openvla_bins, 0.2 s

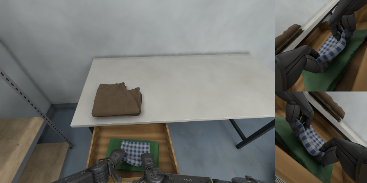R 31 379 661, -8 61 79, -11 -79 61, 1, tips 15 32 104, 19 47 106, 4 46 105, -11 42 102, -23 42 92. L -79 367 672, 12 64 76, -40 73 -55, 1, tips 14 -35 103, 17 -50 105, 3 -48 105, -11 -45 103, -23 -45 92. Base. Head 0 46. Camera 1454, 0 -70 -72

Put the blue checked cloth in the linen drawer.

128 128 127 123 128 128 17 127 118 132 128 135 130 128 133 129 128 133 129 128 131 128 128 129 127 126 127 129 0 126 138 133 128 121 130 128 124 129 127 124 129 128 124 128 128 128 128 128 128
